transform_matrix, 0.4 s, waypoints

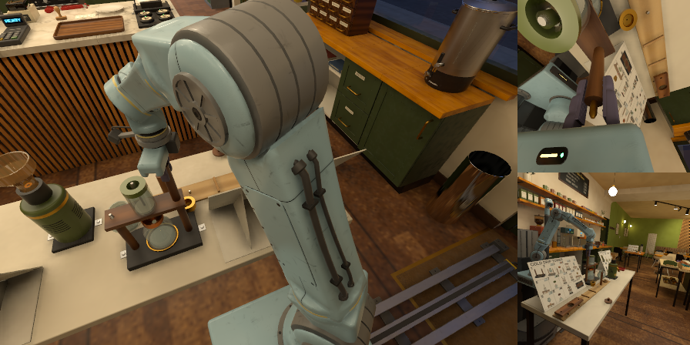R 465 200 272, 0 0 -100, 95 -32 0, 21. Base. Camera 13 155 697, 62 -26 -74, -38 -92 0
matrix: 0.319 0.948 -0.003 0.465 0.948 -0.319 0.002 0.200 0.002 -0.003 -1.000 0.272; gripper: 0.021
base: 0.000 0.000 0.000

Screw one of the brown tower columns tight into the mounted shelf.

matrix: 0.654 0.756 -0.012 0.462 0.756 -0.654 0.003 0.197 -0.005 -0.011 -1.000 0.272; gripper: 0.000
